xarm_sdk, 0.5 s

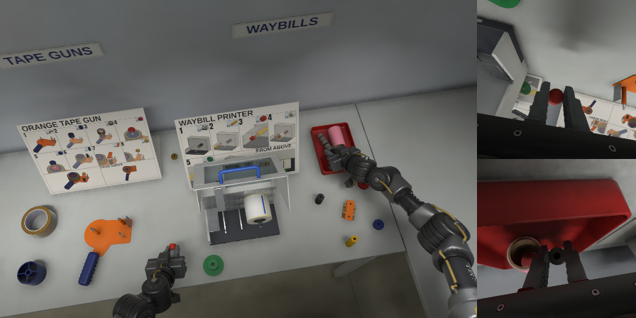R 743 -416 39, 74 1 -67, -2 100 -1, 21. L 611 254 116, 64 -30 -71, 34 94 -9, 20. Camera 300 134 1293, 40 -16 -90, -40 -92 -2
right.set_servo_cartesian([742.7, -416.1, 39.0, -179.5, 47.8, -178.7])
right.set_gripper_position(165)
left.set_servo_cartesian([611.3, 253.8, 116.5, -173.1, 44.5, 165.0])
left.set_gripper_position(154)

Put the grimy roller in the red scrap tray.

right.set_servo_cartesian([743.5, -415.3, 19.4, -179.6, 47.7, -178.9])
right.set_gripper_position(243)
left.set_servo_cartesian([611.1, 254.1, 116.5, -173.0, 44.6, 165.0])
left.set_gripper_position(3)
